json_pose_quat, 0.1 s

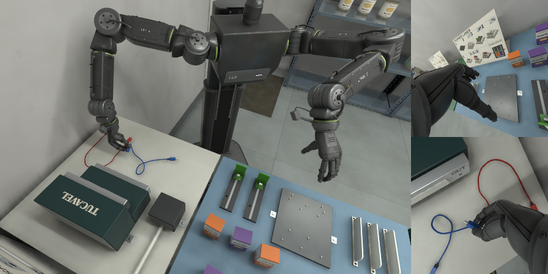R 214 -531 61, 31 68 -67, -17 -65 -74, 7, tips 14 32 104, 20 51 105, 5 51 105, -9 36 47, -19 35 43. L 567 41 284, 0 0 -100, -100 0 0, 81, tips 13 10 103, 18 -89 104, 3 -90 105, -11 -90 102, -24 -88 86. Base. Camera 821 -383 800, -62 20 -76, 24 97 6
{"right": {"position": [0.214, -0.531, 0.061], "rotation": [0.393, -0.902, 0.142, -0.111], "gripper": 0.007, "thumb": [0.014, 0.032, 0.104], "index": [0.020, 0.051, 0.105], "middle": [0.005, 0.051, 0.105], "ring": [-0.009, 0.036, 0.047], "little": [-0.019, 0.035, 0.043]}, "left": {"position": [0.567, 0.041, 0.284], "rotation": [0.000, 0.707, -0.707, -0.002], "gripper": 0.081, "thumb": [0.013, 0.010, 0.103], "index": [0.018, -0.089, 0.104], "middle": [0.003, -0.090, 0.105], "ring": [-0.011, -0.090, 0.102], "little": [-0.024, -0.088, 0.086]}, "base": [0.000, 0.000, 0.000]}

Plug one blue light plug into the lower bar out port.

{"right": {"position": [0.211, -0.562, 0.052], "rotation": [0.408, -0.855, 0.267, -0.177], "gripper": 0.000, "thumb": [0.015, 0.049, 0.097], "index": [0.019, 0.041, 0.102], "middle": [0.005, 0.041, 0.100], "little": [-0.019, 0.035, 0.042]}}
